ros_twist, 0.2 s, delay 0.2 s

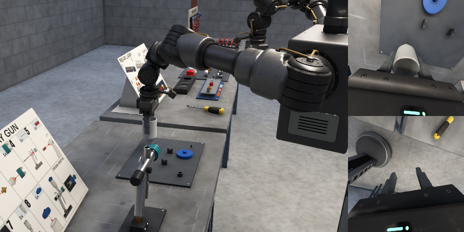R 379 -391 246, 0 0 -100, 73 -68 0, 52. L 631 27 82, 0 0 -100, -32 95 0, 54. Base. Camera -68 1100 624, 45 -82 -36, -87 -49 2

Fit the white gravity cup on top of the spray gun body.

right_twist: {linear: {x: 0.000, y: 0.000, z: 0.000}, angular: {x: 0.00, y: 0.00, z: 0.00}}
right_gripper: {position: 0.052}
left_twist: {linear: {x: -0.003, y: 0.002, z: 0.030}, angular: {x: 0.00, y: 0.00, z: 0.00}}
left_gripper: {position: 0.046}
cmd_vel: {linear: {x: 0.000, y: 0.000}, angular: {z: 0.00}}
